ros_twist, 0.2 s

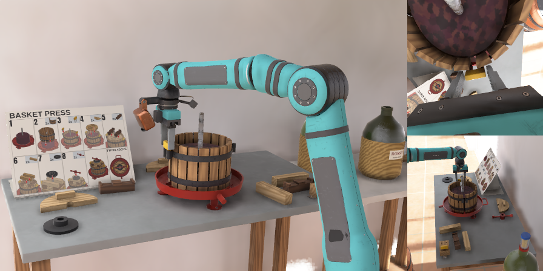R 769 146 198, 0 -1 -100, -99 16 0, 51. Base. Camera -639 972 660, 80 -55 -26, -56 -83 4

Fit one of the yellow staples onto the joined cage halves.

twist: {linear: {x: 0.000, y: 0.000, z: 0.000}, angular: {x: 0.00, y: 0.00, z: 0.00}}
gripper: {position: 0.056}
cmd_vel: {linear: {x: 0.000, y: 0.000}, angular: {z: 0.00}}
